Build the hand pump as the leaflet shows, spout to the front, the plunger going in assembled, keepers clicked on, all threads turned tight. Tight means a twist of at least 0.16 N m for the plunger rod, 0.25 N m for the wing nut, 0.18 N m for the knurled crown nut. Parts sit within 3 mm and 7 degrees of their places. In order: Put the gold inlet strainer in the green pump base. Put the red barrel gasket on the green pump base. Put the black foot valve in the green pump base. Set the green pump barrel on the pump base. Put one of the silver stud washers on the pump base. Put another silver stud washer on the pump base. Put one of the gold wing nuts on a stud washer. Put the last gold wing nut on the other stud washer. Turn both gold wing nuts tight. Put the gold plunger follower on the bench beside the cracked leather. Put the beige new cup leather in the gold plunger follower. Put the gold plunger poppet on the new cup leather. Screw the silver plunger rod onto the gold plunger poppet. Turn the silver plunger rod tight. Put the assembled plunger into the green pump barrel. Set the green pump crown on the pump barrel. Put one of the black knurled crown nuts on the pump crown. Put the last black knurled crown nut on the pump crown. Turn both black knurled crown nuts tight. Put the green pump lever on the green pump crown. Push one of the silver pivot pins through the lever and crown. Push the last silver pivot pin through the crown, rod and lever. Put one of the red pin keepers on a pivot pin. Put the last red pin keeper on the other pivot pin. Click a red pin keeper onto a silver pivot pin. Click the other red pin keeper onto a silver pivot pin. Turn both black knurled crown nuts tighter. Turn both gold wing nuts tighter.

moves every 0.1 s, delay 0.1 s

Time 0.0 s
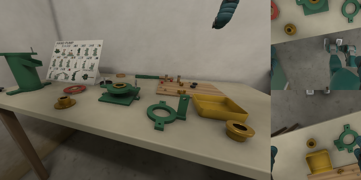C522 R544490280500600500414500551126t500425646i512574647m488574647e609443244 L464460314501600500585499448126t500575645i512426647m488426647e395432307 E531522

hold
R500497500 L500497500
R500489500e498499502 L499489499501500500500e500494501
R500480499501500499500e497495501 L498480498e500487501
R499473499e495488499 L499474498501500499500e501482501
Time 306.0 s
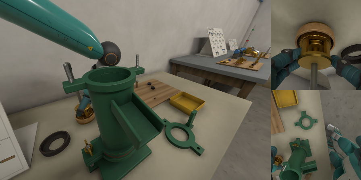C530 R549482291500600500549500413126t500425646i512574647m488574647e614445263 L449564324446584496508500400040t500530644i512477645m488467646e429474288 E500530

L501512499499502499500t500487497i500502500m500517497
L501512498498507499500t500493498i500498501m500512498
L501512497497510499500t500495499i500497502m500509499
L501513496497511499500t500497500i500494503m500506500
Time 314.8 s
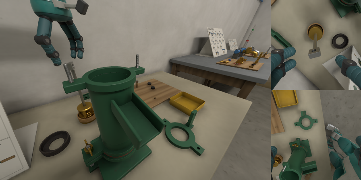C530 R549483291500600500549500413126t500425646i512574647m488574647e614446263 L450514325497600501491500400066t500542646i512458647m488459647e397446273 E500530

hold
hold
hold
L504509498499501501500t500492500i500508500m500508500
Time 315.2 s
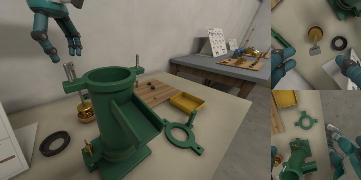C530 R549483291500600500549500413126t500425646i512574647m488574647e614446263 L449513325501600501493501400066t500542646i512458647m488459647e395446272 E500530

L506517497499502501500t500497500i500503500m500503500e506504505
L505521498t500486498i500511499m500511499e504505504
L503518499500501500500t500495500i500505500m500505500
L501512499t500495500i500505500m500505500
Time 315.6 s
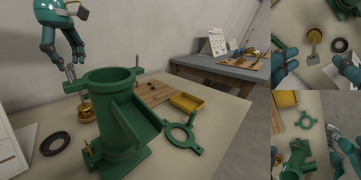C530 R549483291500600500549500413126t500425646i512574647m488574647e614446263 L451521324500600499491499400048t500532645i512467646m488467646e397449274 E500530

Lt500496500i500503500m500503500
Lt500484496i500512498m500512498
Lt500496500i500503500m500503500
Lt500499501i500502501m500502501
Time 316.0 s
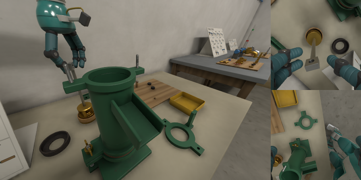C530 R549483291500600500549500413126t500425646i512574647m488574647e614446263 L451521324500600500491500400033t500524644i512473646m488473646e397449274 E500530

Lt500499502i500503501m500503501
hold
Lt500495500i500505500m500505500
Lt500495500i500505500m500505500
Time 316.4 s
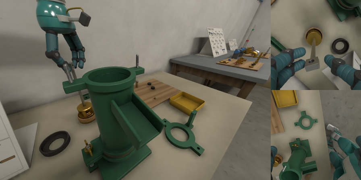C530 R549483291500600500549500413126t500425646i512574647m488574647e614446263 L451522324500600500491500400029t500522646i512476647m488476647e397449274 E500530

Lt500495500i500505500m500505500
Lt500495500i500505500m500500499
Lt500495500i500505500m500499500
Lt500495500i500505500
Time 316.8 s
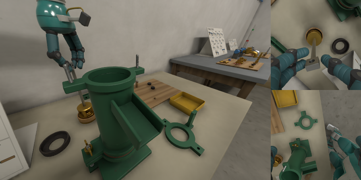C530 R549483291500600500549500413126t500425646i512574647m488574647e614446263 L451521324500600500491500400020t500516645i512481647m488478647e397449274 E500530

Lt500495500i500505500
Lt500495500i500505500
Lt500495500i500505500
Lt500501500i500505500
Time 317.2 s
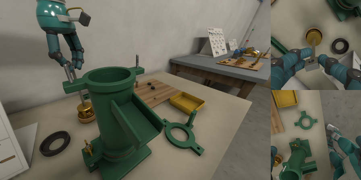C530 R549483291500600500549500413126t500425646i512574647m488574647e614446263 L451521324500600500491500400013t500512646i512487647m488476647e397449274 E500530

Li500505500
Lt500501499i500505500
Li500505500
Lt500496499i500501499m500503499
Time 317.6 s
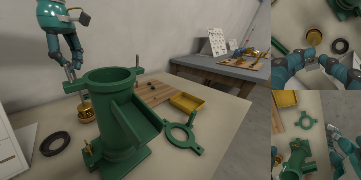C530 R549483291500600500549500413126t500425646i512574647m488574647e614446263 L451521324500600500491500400011t500513646i512492647m488476647e397449274 E500530

Lt500492497i500504498m500507498
Lt500490496i500504497m500508497
Lt500493497i500503498m500506498
Lm500507498
hold
Lt500493497
Lm500508498
Li500501500
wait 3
L501499501
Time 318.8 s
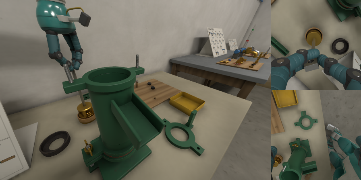C530 R549483291500600500549500413126t500425646i512574647m488574647e614446263 L451522324500600500491500400005t500510645i512498644m488477646e397449274 E500530

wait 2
L500499500
hold
Lt500488494i500504498m500512496
Lt500481490i500509495m500518494
hold
Lm500519494
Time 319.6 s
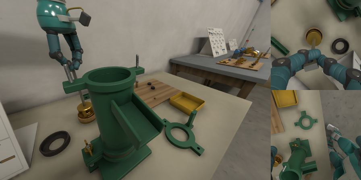C530 R549483291500600500549500413126t500425646i512574647m488574647e614446263 L452521324500600500491500400003t500509644i512501642m488477646e397449274 E500530

Li500506497
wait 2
Lt500491496i500503499m500510497
Lt500499500i500499500m500501500
Lt500502500i500498500m500499500
Lt500502500i500497500m500497500
Lt500503499i500496500m500496500
Lt500510500i500486502m500492500
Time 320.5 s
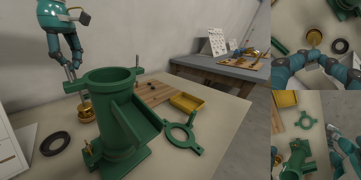C530 R549483291500600500549500413126t500425646i512574647m488574647e614446263 L452521324500600500491500400008t500512645i512499642m488475647e397449274 E500530

Lt500515500i500480503m500492500
Lt500514500i500481503m500496500
Lt500507500i500487502m500501499
Li500493501m500505499
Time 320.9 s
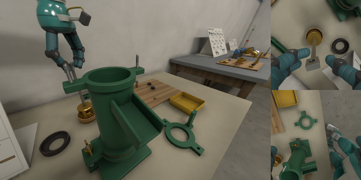C530 R549483291500600500549500413126t500425646i512574647m488574647e614446263 L452521324500600500491500400035t500526645i512481645m488468647e397449274 E500530

Li500496501m500506500
Lm500505500
hold
Lm500502500
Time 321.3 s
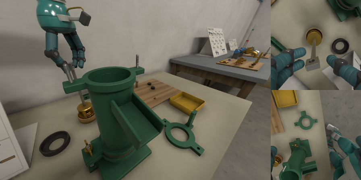C530 R549483291500600500549500413126t500425646i512574647m488574647e614446263 L452521324500600500491500400034t500527645i512476646m488475646e397449274 E500530

hold
Lt500496500i500505500m500505500
hold
Lt500496500
Lt500496500i500505500m500499500
Lt500496500i500505500m500499500
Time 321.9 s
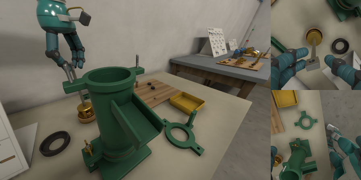C530 R549483291500600500549500413126t500425646i512574647m488574647e614446263 L452521324500600500491500400026t500522645i512480646m488478647e397449274 E500530

Lt500496500i500505500
Lt500496500i500505500
Lt500496500i500505500
Lt500496500i500505500
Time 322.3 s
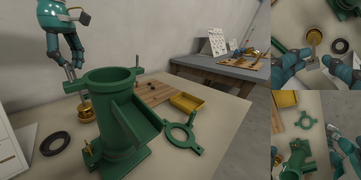C530 R549483291500600500549500413126t500425646i512574647m488574647e614446263 L452521324500600500491500400020t500518645i512486647m488477647e397449274 E500530

Lt500496500i500505500
Lt500496500i500505500
Lt500496500i500505500
Lt500496500i500505500
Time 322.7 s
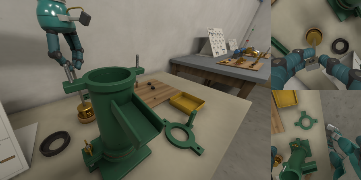C530 R549483291500600500549500413126t500425646i512574647m488574647e614446263 L452521324500600500491500400012t500513645i512492647m488477647e397449274 E500530

Lt500499500i500501500m500502500
Lt500496498i500503498m500505499
hold
Lt500494498i500503499m500506499
hold
Li500502500
Li500502499
Lt500494497m500507498
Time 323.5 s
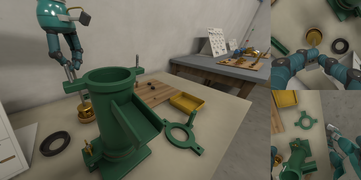C530 R549483291500600500549500413126t500425646i512574647m488574647e614446263 L452521324500600500491500400006t500511645i512498645m488478647e397449274 E500530

Li500502499
hold
Lt500489495i500505498m500511497
Lt500483492i500509496m500516495
Lt500481491i500510495m500518494
Lt500481490
Li500508495m500520493
Lt500481490
Li500508495m500521492
Lt500480489i500509495
Lt500479489m500522492
Lt500489495i500504498m500511497
Lt500501500i500499500m500501500
Lt500502500i500498500m500499500
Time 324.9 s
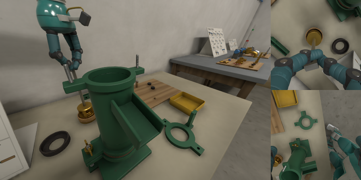C530 R549483291500600500549500413126t500425646i512574647m488574647e614446263 L452521324500600500491500400003t500510645i512502643m488477647e397449274 E500530

Lt500502500i500497500m500497500
Lt500503500i500496500m500496500
Lt500509500i500486502m500492500
Lt500515500i500478503m500491500
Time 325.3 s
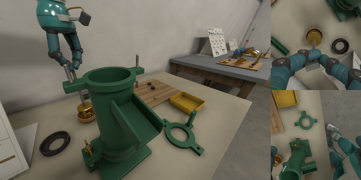C530 R549483291500600500549500413126t500425646i512574647m488574647e614446263 L452521324500600500491500400012t500515645i512498643m488473647e397449274 E500530

Lt500512500i500479503m500495500
Lt500507500i500485502m500500499
Lm500505499
Li500496501m500506500
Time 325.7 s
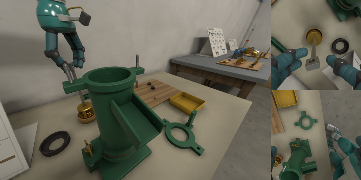C530 R549483291500600500549500413126t500425646i512574647m488574647e614446263 L452521324500600500491500400036t500526645i512478646m488469647e397449274 E500530

Lm500505500
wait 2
Lt500496500i500504500m500504500
Li500505500m500505500
Lt500496500i500505500
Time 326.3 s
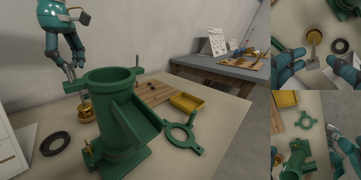C530 R549483291500600500549500413126t500425646i512574647m488574647e614446263 L452521324500600500491500400032t500525645i512477647m488476646e397449274 E500530

Lt500496500i500505500m500505500
Lt500496500i500505500m500499500
Lt500496500i500505500m500499500
Lt500496501i500505500m500499500
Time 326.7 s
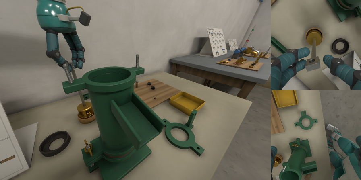C530 R549483291500600500549500413126t500425646i512574647m488574647e614446263 L452521324500600500491500400023t500520645i512483647m488478647e397449274 E500530

Lt500496500i500505500
Lt500495500i500505500
Lt500495500i500505500
Lt500495500i500505500
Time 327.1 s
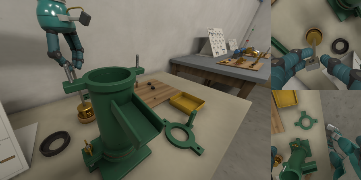C530 R549483291500600500549500413126t500425646i512574647m488574647e614446263 L452521324500600500491500400016t500515645i512488647m488477647e397449274 E500530

Lt500495500i500505500
Lt500499500i500506500
Lt500497499i500502499m500503499
Lt500493497i500504498m500507498
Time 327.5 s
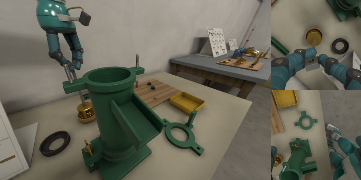C530 R549483291500600500549500413126t500425646i512574647m488574647e614446263 L452521324500600500491500400009t500512646i512494646m488477647e397449274 E500530

Lt500489495i500506496m500510497
Lt500489495
Lt500489495i500505498m500511497
Lt500494497i500499500m500508498
Lt500496498i500497501m500507498
hold
Lm500506499
hold
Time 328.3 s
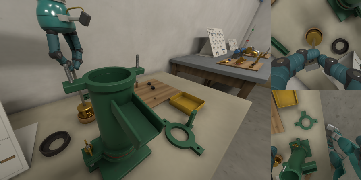C530 R549483291500600500549500413126t500425646i512574647m488574647e614446263 L452521324500600500491500400007t500511645i512497644m488478647e397449274 E500530

hold
Lt500491496i500503499m500509497
Lt500486494i500507498m500513496
hold
L500500500i500505498m500513496
Lt500487494m500514496
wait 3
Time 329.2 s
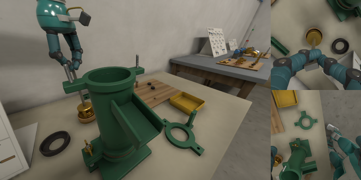C530 R549483291500600500549500413126t500425646i512574647m488574647e614446263 L452521324500600500491500400003t500510645i512501643m488478647e397449274 E500530

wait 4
Lt500491497m500512500
Lt500486494m500513499
Lt500481492m500513499
Lt500477489
Lt500475487
Lt500474485
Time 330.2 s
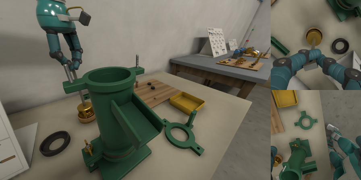C530 R549483291500600500549500413126t500425646i512574647m488574647e614446263 L452521324500600500491500400002t500507645i512500644m488476650e397449274 E500530

hold
hold
hold
Lt500499500i500500501m500517495
Lt500488493i500508496m500527490
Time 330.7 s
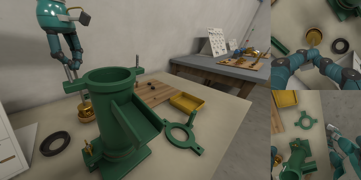C530 R549483291500600500549500413126t500425646i512574647m488574647e614446263 L451521324500600500491500400001t500502644i512497644m488471651e397449274 E500530

Lt500477484i500517491m500536485
Lt500470478i500519488m500535485
Lt500470479i500517490m500534486
Li500515491
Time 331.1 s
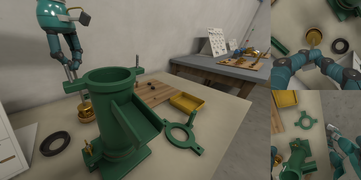C530 R549483291500600500549500413126t500425646i512574647m488574647e614446263 L451521324500600500491500400000t500504644i512502642m488474649e397449274 E500530

Lt500472481
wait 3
L500498500
L500496500
L501493500
L501488500t500471479
L502482499
L503476498500499500500
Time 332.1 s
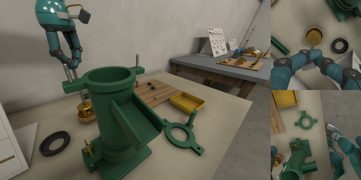C530 R549483291500600500549500413126t500425646i512574647m488574647e614445263 L452519324500600499491499400000t500504644i512502642m488474649e397448273 E500530

L503469497500498501500
L504463497501497501500
L505459496501497500500
L506455494500497500500
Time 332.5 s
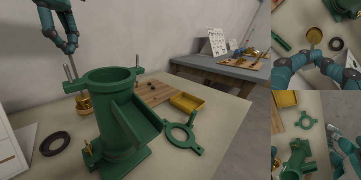C530 R549483291500600500549500413126t500425646i512574647m488574647e614445263 L453507323499600500494500400000t500504644i512502642m488474649e398443272 E500530

L508451494500496500500e508477495
L509448493500495501500e510475495
L510446492500495501500e511476495
L511447491500495500500e512478495
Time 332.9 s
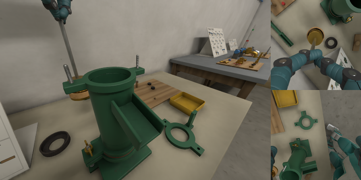C530 R549483291500600500549500413126t500425646i512574647m488574647e614446263 L456487320499600500500500400000t500504644i512502642m488474649e400434270 E500530

L513447489501494500500e514476494
L515451487501494501500e516477495
L517456485500494501500e517480496
L520461483500494501500e516482495
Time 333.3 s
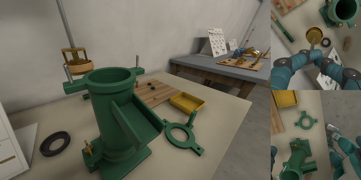C530 R549483291500600500549500413126t500425646i512574647m488574647e614446263 L462465316499600501508501400000t500504644i512502642m488474649e406424268 E500530

L524467480501495500500e516481494
L526478478501495500500e515485496
L527485477501495501500e515487496
L527491476500495500500e514488496
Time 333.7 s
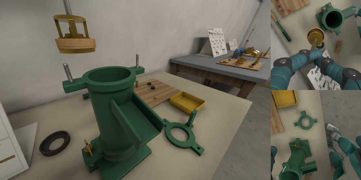C530 R549483291500600499549500413126t500425646i512574647m488574647e614446264 L472452307498600502517502401000t500504644i512502642m488474649e413416266 E500530

L526499477500496500500e510491496
L523505480500497500500
L520505482500497500500
L516505485
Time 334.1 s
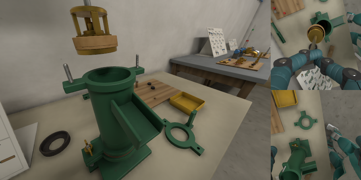C530 R549483291500600500549500413126t500425646i512574647m488574647e614446263 L484452296498600502523502403000t500504644i512502642m488474649e419412265 E500530

L513505488501498500500
L509504492
L506502495
L503501497
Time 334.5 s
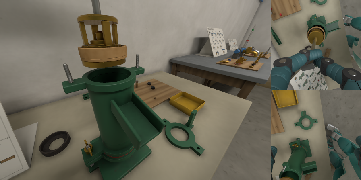C530 R549483291500600500549500413126t500425646i512574647m488574647e614446263 L489455292497600503526503403000t500504644i512502642m488474649e421412265 E500530

L501499498
L501498499
hold
Lt500471479m500534487
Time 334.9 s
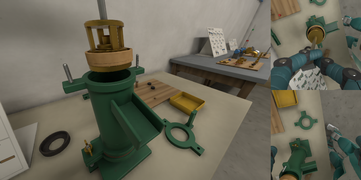C530 R549483291500600500549500413126t500425646i512574647m488574647e614446263 L490456291498600502526503403000t500504644i512502642m488474649e421412265 E500530

hold
hold
hold
hold
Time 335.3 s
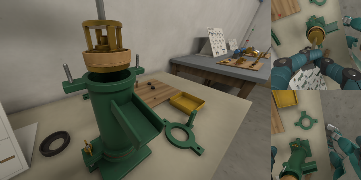C530 R549483291500600500549500413126t500425646i512574647m488574647e614446263 L490456291498600502526503403000t500504644i512502642m488474650e421412266 E500530

hold
hold
hold
hold
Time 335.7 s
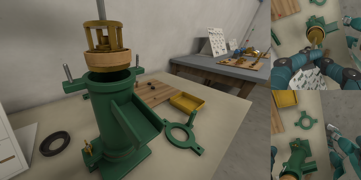C530 R549483291500600500549500413126t500425646i512574647m488574647e614446263 L490456291498600502526503403000t500504644i512502642m488474650e421412266 E500530

hold
hold
hold
hold
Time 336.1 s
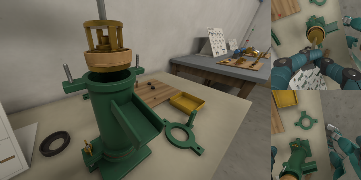C530 R549483291500600500549500413126t500425646i512574647m488574647e614446263 L490456291498600502526503403000t500504644i512502642m488474650e421412266 E500530

hold
hold
hold
Lt500471478
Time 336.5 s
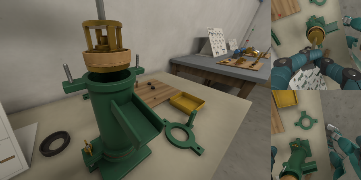C530 R549483291500600500549500413126t500425646i512574647m488574647e614446263 L490456291498600502526503403000t500504644i512502642m488474650e421412266 E500530

hold
hold
hold
hold
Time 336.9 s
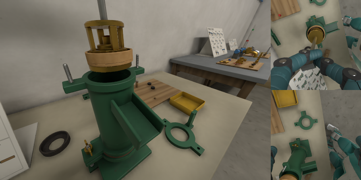C530 R549483291500600500549500413126t500425646i512574647m488574647e614446263 L490456291498600502526503403000t500503643i512502642m488473650e421412266 E500530

hold
hold
hold
hold
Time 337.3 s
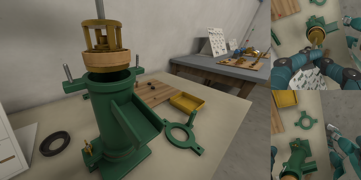C530 R549483291500600500549500413126t500425646i512574647m488574647e614446263 L490456291498600502526503403000t500503643i512502642m488473650e421412266 E500530

hold
hold
hold
hold
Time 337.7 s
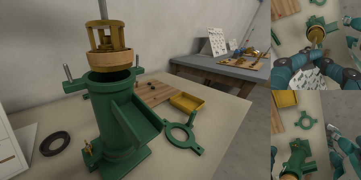C530 R549483291500600500549500413126t500425646i512574647m488574647e614446263 L490456291498600502526503403000t500503643i512502642m488473650e421412266 E500530

hold
hold
hold
hold
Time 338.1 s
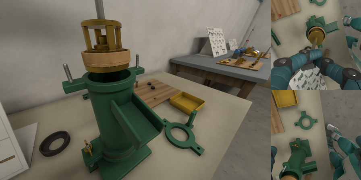C530 R549483291500600500549500413126t500425646i512574647m488574647e614446263 L490456291497600502526503403000t500503643i512502642m488473650e421412266 E500530

L499498500
L499499500
L499500500
L499500500
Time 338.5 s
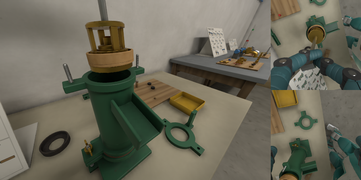C530 R549483291500600500549500413126t500425646i512574647m488574647e614446263 L490456291498600502526503403000t500503643i512502642m488473650e421412266 E500530

L499500500
L500501500
L500501500
L499500500
